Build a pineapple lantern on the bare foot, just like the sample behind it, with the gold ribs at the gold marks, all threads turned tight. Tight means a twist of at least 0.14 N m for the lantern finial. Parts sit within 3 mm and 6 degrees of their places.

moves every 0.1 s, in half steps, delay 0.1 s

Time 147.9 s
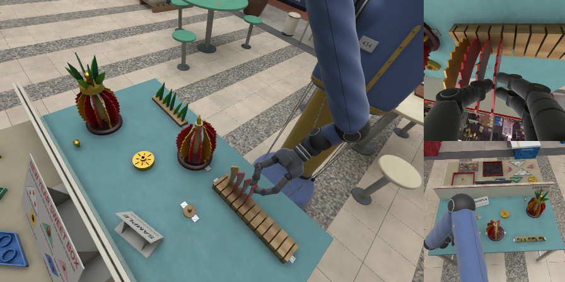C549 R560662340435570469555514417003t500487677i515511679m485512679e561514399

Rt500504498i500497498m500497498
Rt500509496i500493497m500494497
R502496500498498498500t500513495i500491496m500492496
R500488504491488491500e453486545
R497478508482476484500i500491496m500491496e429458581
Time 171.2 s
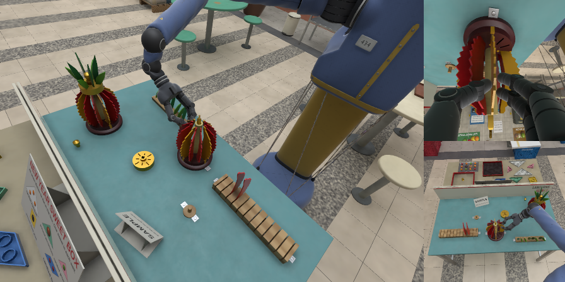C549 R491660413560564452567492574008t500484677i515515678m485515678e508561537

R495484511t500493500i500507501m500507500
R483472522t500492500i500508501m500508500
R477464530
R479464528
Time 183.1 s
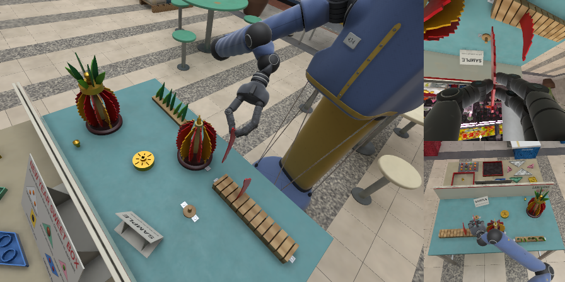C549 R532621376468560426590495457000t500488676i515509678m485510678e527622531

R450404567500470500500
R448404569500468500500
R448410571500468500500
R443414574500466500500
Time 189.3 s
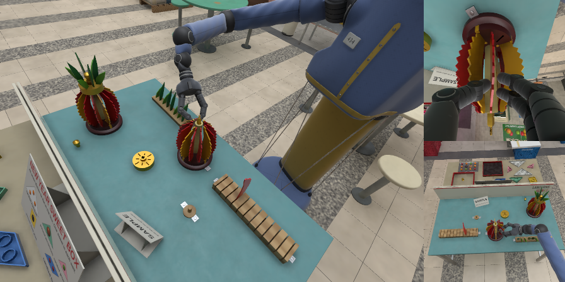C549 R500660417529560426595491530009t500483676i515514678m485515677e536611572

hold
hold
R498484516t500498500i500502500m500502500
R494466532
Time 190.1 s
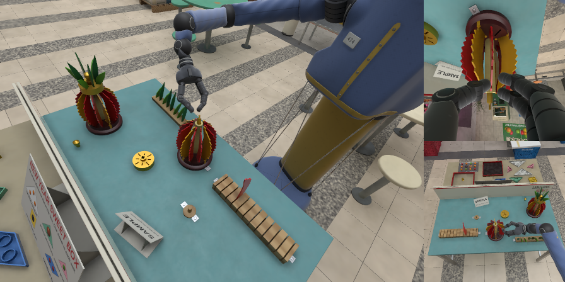C549 R499645423528560425595492529012t500482676i515516678m485517678e536605577

R557418444500524502500
R579452422498534502500
R593478410498540500500e506538483
R593490408498542500500
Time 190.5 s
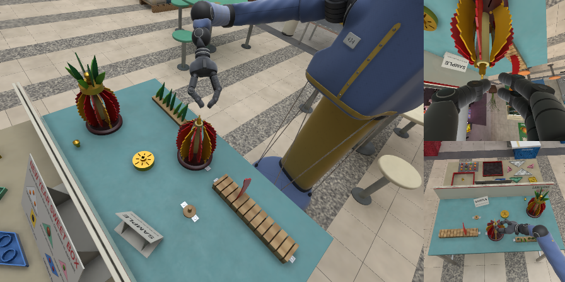C549 R511631410512560421599493510012t500482676i515516678m485517678e536605577

R593496406498542502500
R593498406498544502500
R591500409498542502500
R588500411500540502500
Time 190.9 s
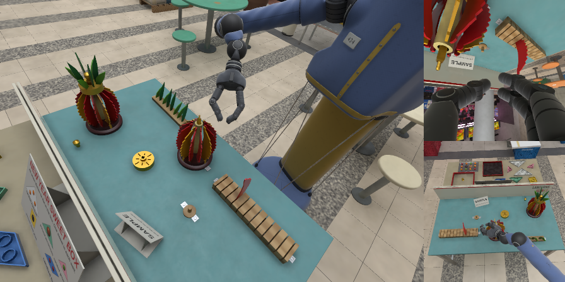C549 R529631390487560421597493479012t500482676i515516678m485517678e533614562

R581500421500536502500
R570498427500532502500
R563498437502528500500
R550498451502522500500
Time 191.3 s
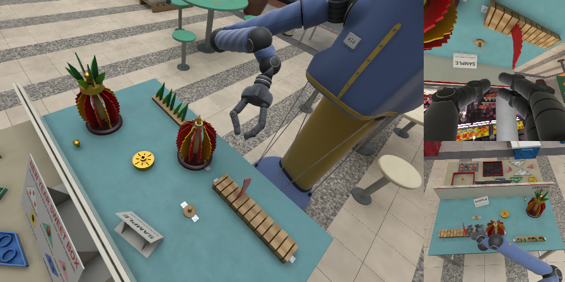C549 R545631373466559427588494453012t500482676i515516678m485517678e525620524

R532500467502514502500
R520502480502510502500
R518500484502508500500
R520500480502508500500e482458442
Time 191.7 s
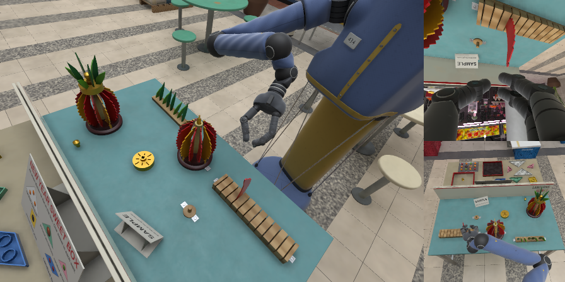C549 R550631367459559430584494446012t500482676i515516678m485517678e523616508

R523502478502508500500e472434443
R523500476502508500500e466408440
R522500480502508498500e464386440
R522500482502508498500e467368436
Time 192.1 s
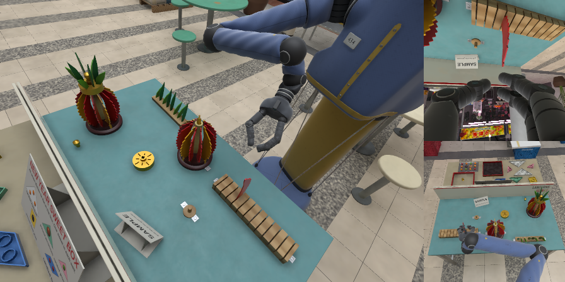C549 R554632363455559433580494441012t500482676i515516678m485517678e516597494

R522502482502508498500e476366431
R520508480502508500500e489362420
R525522477504510500500e501358398
R531534473504512498500e524362376
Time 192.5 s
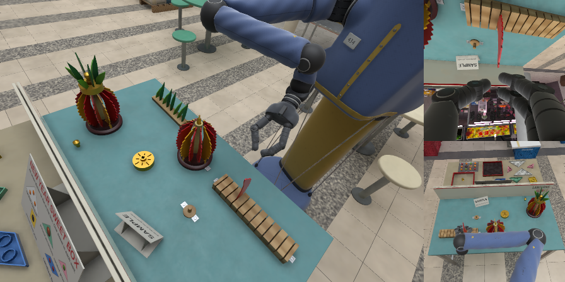C549 R557634360451558435577495437012t500482676i515516678m485517678e513575481

R534540470504514498500e539368366
R525556477502512498500e545394384
R511580487e535432423
R496590496e513480471
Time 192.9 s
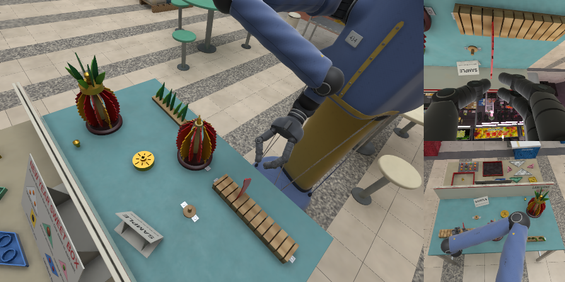C549 R562645354446558440572495430012t500482676i515516678m485517678e520548453

R485566488e495510509
R487546489
R497520494
hold
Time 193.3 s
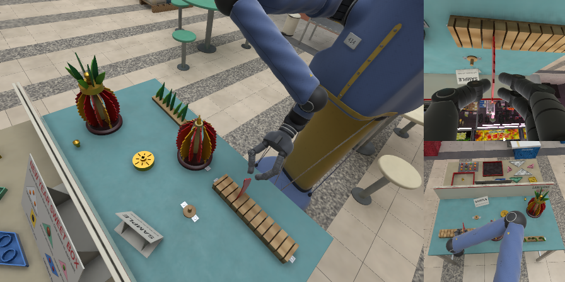C549 R558659352445559440571495430012t500482676i515516678m485517678e522548449

hold
hold
hold
hold
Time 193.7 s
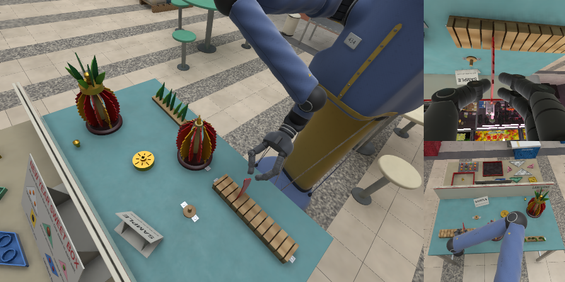C549 R559659352446559440571495430012t500482676i515516678m485517678e522548450

R495502491
R486508484
R486510484
R491508489
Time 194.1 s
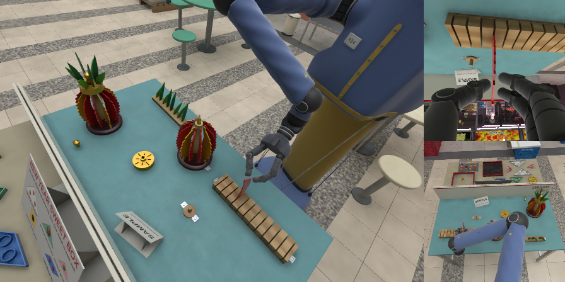C549 R556660350446559440571495430012t500482676i515516678m485517678e521549452

R493508491
R495508491
R499504494
hold
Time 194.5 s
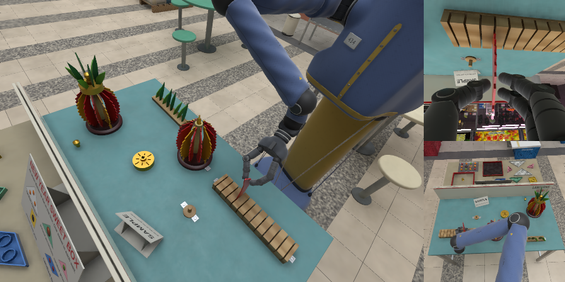C549 R554662348446559440571495430012t500482676i515516678m485517678e521549453

hold
hold
Rt500504500i500496500m500496500
hold
Rt500504500i500496500
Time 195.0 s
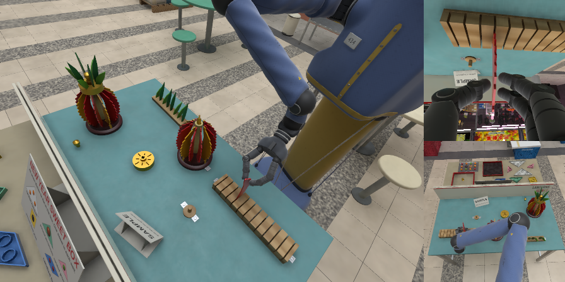C549 R554662348446559440572495430011t500483676i515516678m485516678e520549453

Rt500504500i500495500m500496500
Rt500504500m500496500
Rt500504500i500495500
Rt500501500i500499500m500501500
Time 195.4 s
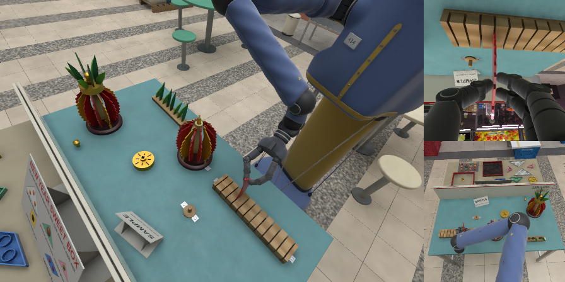C549 R554662348446559440572495430001t500487677i515511679m485511678e520549453

Rt500504498i500496498m500498499
Rt500508496i500493497m500494498
Rt500511495i500491496m500491497
R502492500i500491496
R502480500t500511495i500491496m500492497e498482500
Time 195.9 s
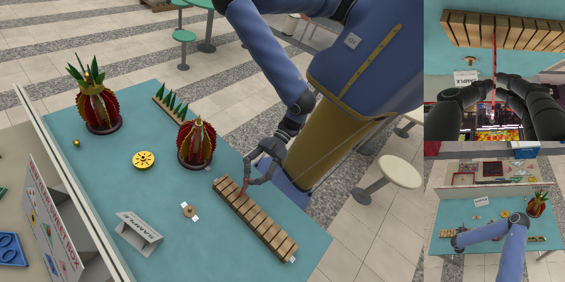C549 R554662348446559440572495430000t500489676i515510678m485511678e520549453

R504466498
R506456499
R499442508
R487430525502496500500e483444546
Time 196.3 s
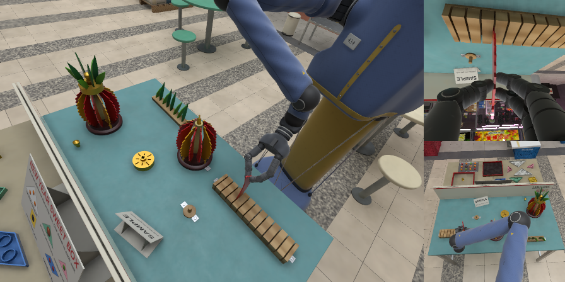C549 R554656348446559440572495430000t500489676i515510678m485510678e521545453

R477422544502492502500e474430590
R467422559500488502500e463438631
R462428568500488500500e464448661
R460426570500486500500e468458676
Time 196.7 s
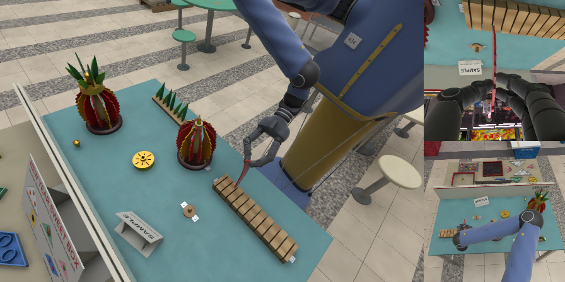C549 R548640358449559437576496435000t500489676i515510678m485510678e514529477

R462428568500486500500e478468683
R462428566500486500500e487478686
R462428566500486500500e497488687
R462426568500486500500e509488690
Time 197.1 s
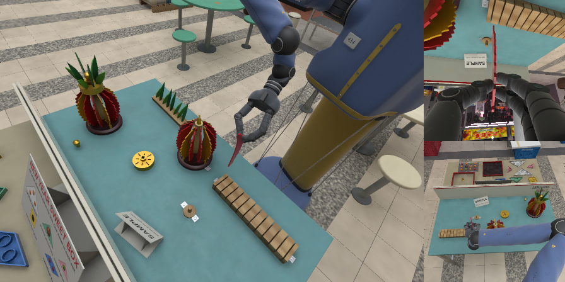C549 R539625373455560433582496442000t500489676i515510678m485510678e512522512

R460426570500484500500e521490688
R460426570500484500500e530498678
R458428572498484500500e541506678
R458436574498484498500
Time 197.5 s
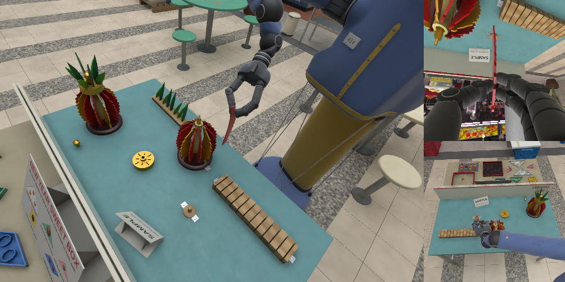C549 R530610389463560429587496451000t500489676i515510678m485510678e518519548

R453446577500484500500
R451458581500482500500e560534650
R450474583500480500500e564540644
R450502585500478500500e564554630
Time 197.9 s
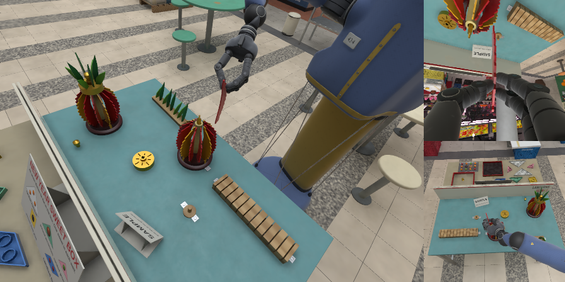C549 R521600404471560425592496461000t500489676i515510678m485510678e527522572

R449538583500478500500e558566611
R463574560500484500500e536568572
R480598534500492500500e514560536
R495612511500496500500e497554506
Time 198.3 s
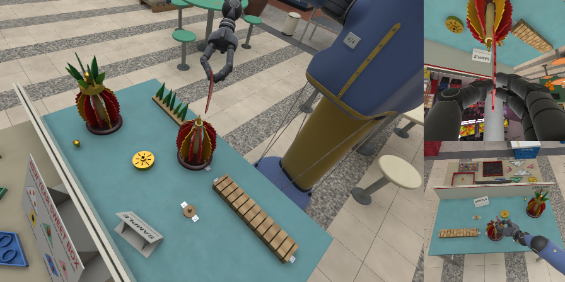C549 R511607420482559422597496475000t500489676i515510678m485510678e537533593

R500612500e490550497
R502606496e487552490
R503600494e484550482
R501590490500502500500e481540476
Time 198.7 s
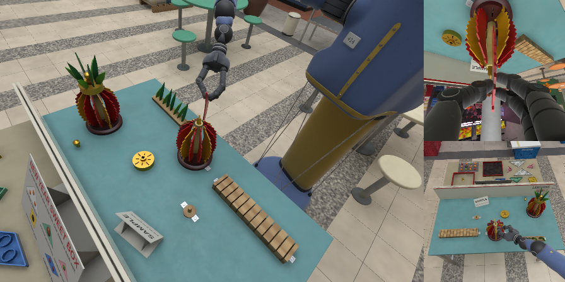C549 R510631421484560421597496477000t500489676i515510678m485510678e535544592

R498572484
R496560479
R496550481
R501526488
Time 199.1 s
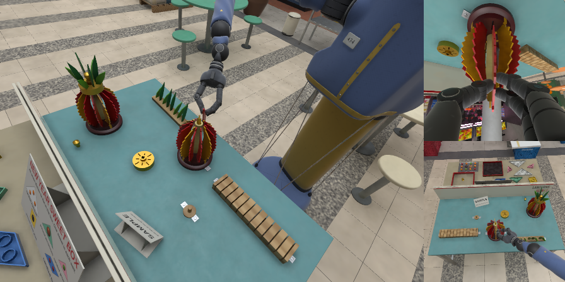C549 R509649419483560422597496476000t500489676i515510678m485510678e530551586

hold
R504496500
hold
hold
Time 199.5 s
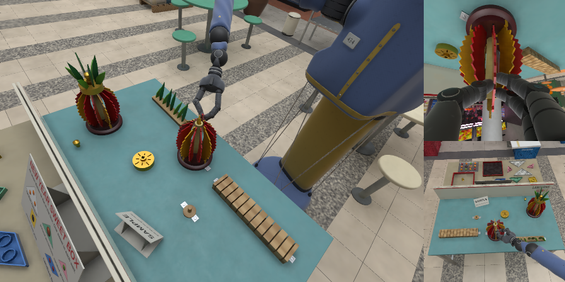C549 R509653417483560421597496476000t500489676i515510678m485510678e529554584

hold
hold
R502500496
R501502494500502500500
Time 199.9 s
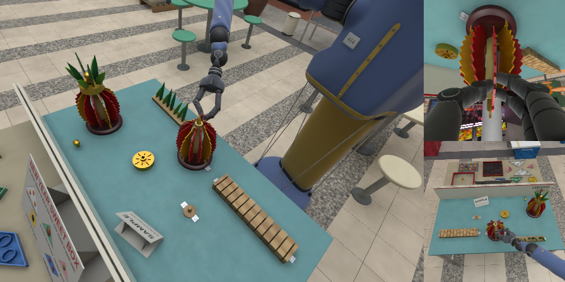C549 R509653417483560422597496476000t500489676i515510678m485510678e529554583

R500504496
R502502498
R502502498
R502502498
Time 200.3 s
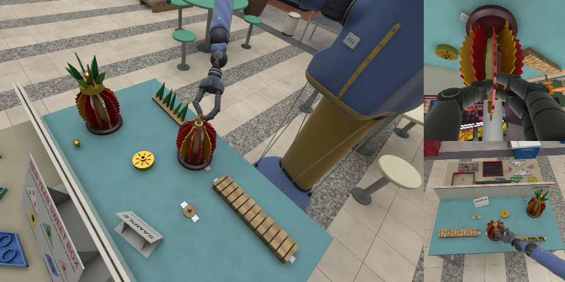C549 R508654417483560422597496475000t500489676i515510678m485510678e528554583

R504502498
R504502498
R502502498
R502502500
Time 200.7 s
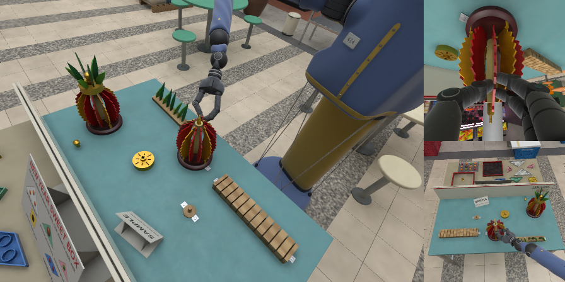C549 R508655417483560422597496475000t500489676i515510678m485510678e528555582

hold
hold
Ri500492497m500491496
hold
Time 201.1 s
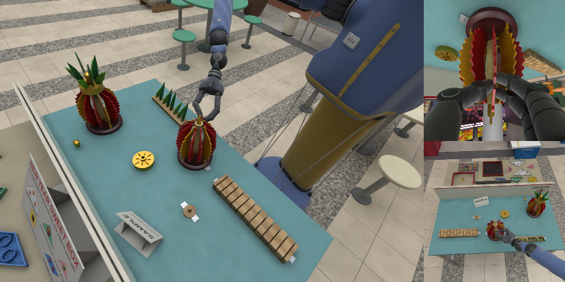C549 R508656417483560422597496475000t500489676i515510678m485510678e528555582

R502498498
R502504498
R502510500498500500500
R502512502
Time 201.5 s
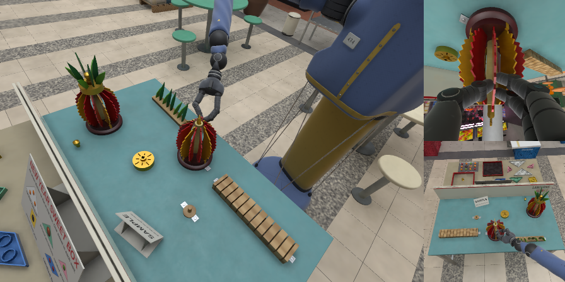C549 R508657417483559421597495475000t500489676i515510678m485510678e528556582

R502512502
R502510500498500500500e500502502
R502506500e500500500
R502500498500500500500e500502498
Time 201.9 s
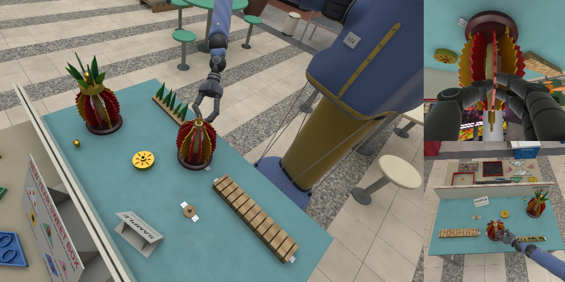C549 R508659417483558421597495475000t500489676i515510678m485510678e528557582

R504500498
hold
hold
Rt500495500i500504500m500504500
Rt500495499
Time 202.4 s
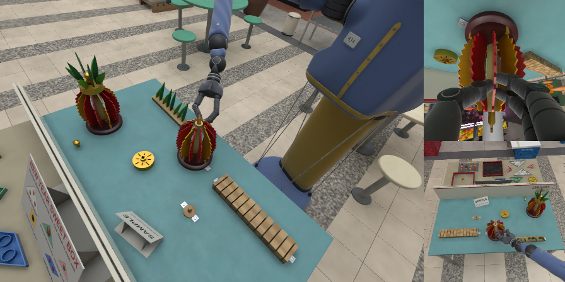C549 R508660417483559421597495475000t500489676i515510678m485510678e528557582

hold
Rt500496500i500504500m500504500
Rt500499501i500502500m500502500
Rt500500501i500501500m500501500
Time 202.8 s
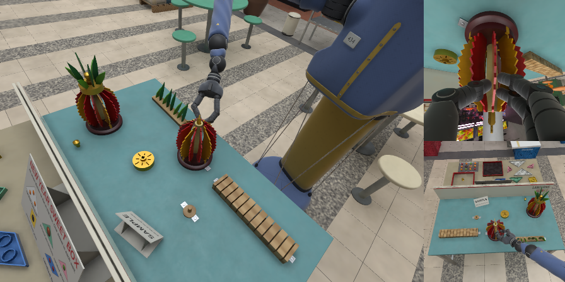C549 R508660417483559421597495475010t500483676i515515678m485515677e528557582

Rt500501501m500499501
hold
hold
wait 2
R508486515
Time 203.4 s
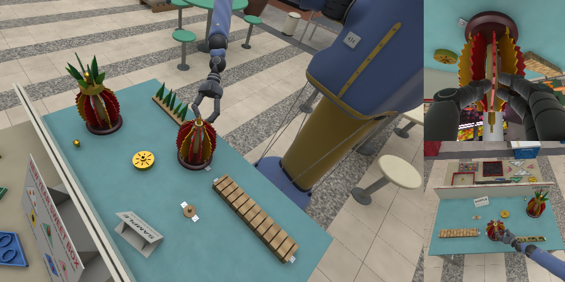C549 R508660417483559421597495475009t500484677i515515678m485514678e528557582

R513474530
R514466538
R516468536
R514472534
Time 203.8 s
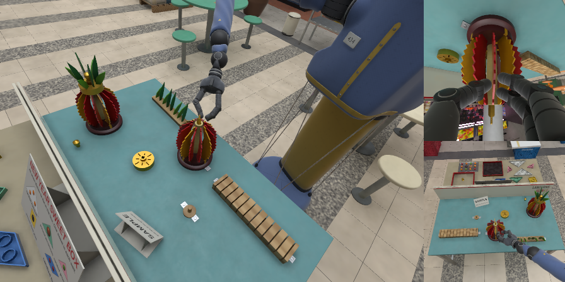C549 R510656422483559421597495475009t500484677i515515678m485514678e532556588

R513474528
R508482517
hold
hold
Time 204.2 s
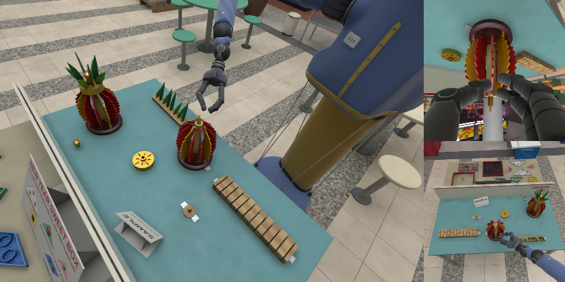C549 R512651429483559421597495475009t500484677i515515678m485514678e537554595

hold
R498462498502500500500t500496500i500504500m500505500
R491426493506502499500t500487500i500512500m500513500e502460500
R465412474517504496500t500479500i500520500m500520500e476432461
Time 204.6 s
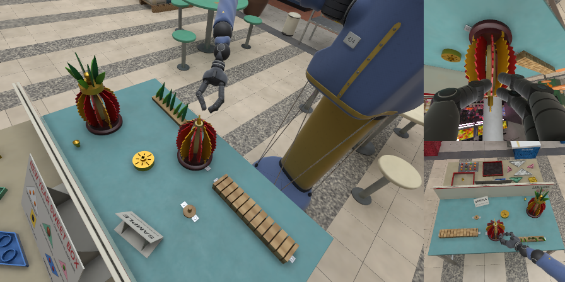C549 R512649429483559421597495475010t500483677i515516678m485515678e537553596

R437420451527506493500t500476500i500526500m500525500
R411444434537508490500t500473500i500525501m500528500e430440384
R399470428542510489500t500473500i500528500m500528500e423476359
R405488431540510488500t500476500i500525500m500525500e430476353
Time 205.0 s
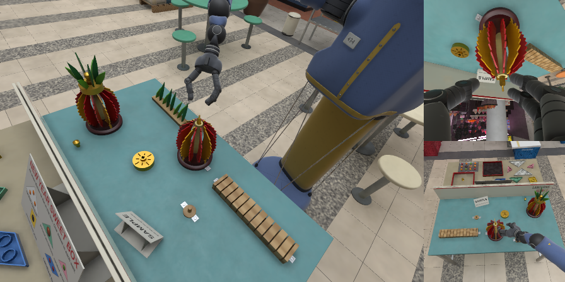C549 R499633420483572433595494470061t500457677i515541678m485541679e528539581

R416492438537510490500m500516499e441462346
R422490443535510492500e451454342
R426492443535510492500e461456341
R426496443533508492500e470458334
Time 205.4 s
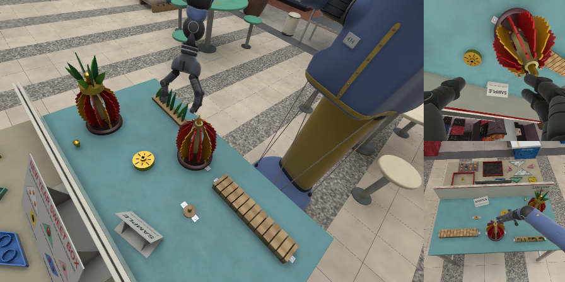C549 R478632407487589457592495462109t500434677i515565678m485565678e514530543

R428496446531508491500
R433500450529508493500
R437502455529506493500
R439504455527506493500
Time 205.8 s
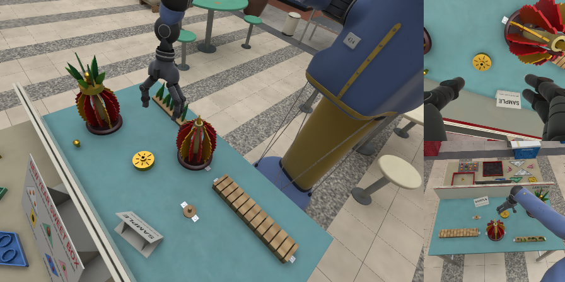C549 R463633397493597477590496457109t500434677i515565678m485565678e511525511

R444520458525506493500
R450538460523506494500
R454550465521504496500e522540337
R465570472516502498500e523554362
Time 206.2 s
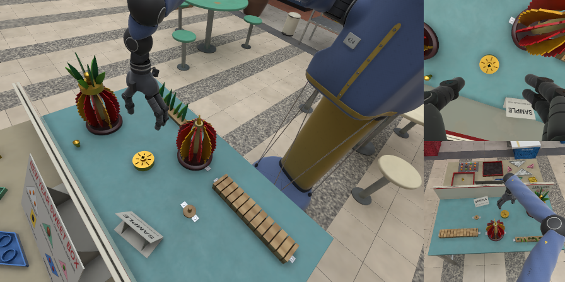C549 R451639389499600493588498453110t500433677i515565678m485565678e514529479

R480594482512502499500
R491610493
R498614498
R502610500
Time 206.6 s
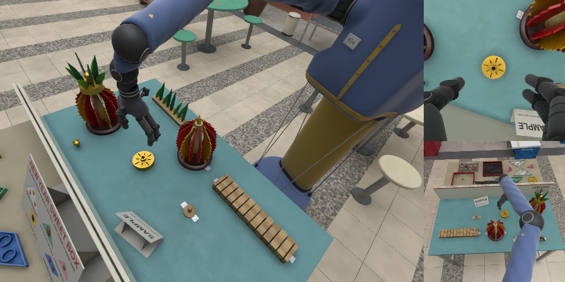C549 R446656386501600500588499452110t500433677i515565678m485565678e516539466

R506608499
R506592499
R504574498
R504544500
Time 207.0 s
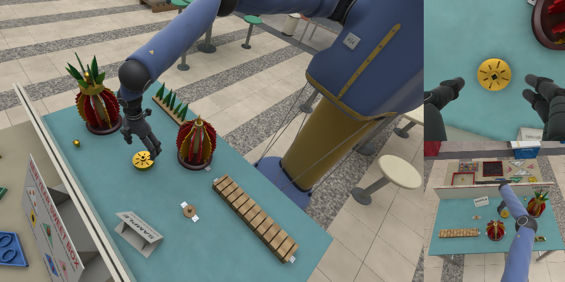C549 R446679386501600501588499452110t500433677i515565678m485565678e517555462

hold
hold
hold
hold
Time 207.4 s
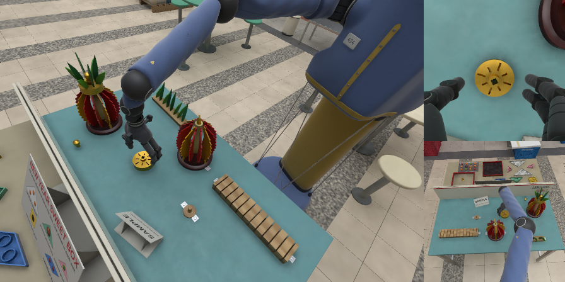C549 R446684386500600500588500452110t500433677i515565678m485565678e517559462

hold
R502516496
R501534494
R501540494
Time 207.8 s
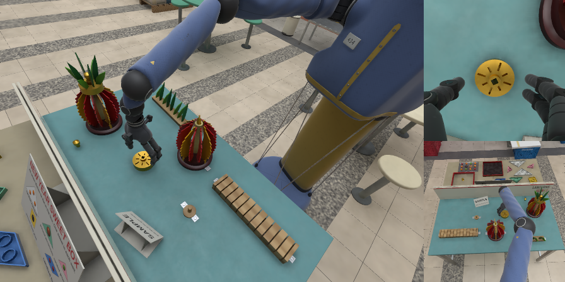C549 R446686385500600500588500452110t500433677i515565678m485565678e517560461

R500534496
R504534498
R504530500
R504516502
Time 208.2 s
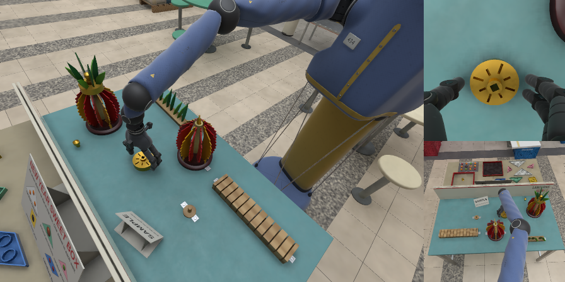C549 R446695385500600500588500452110t500433677i515565678m485565678e519567457

hold
R504496500
hold
Rt500506500i500496500m500495500
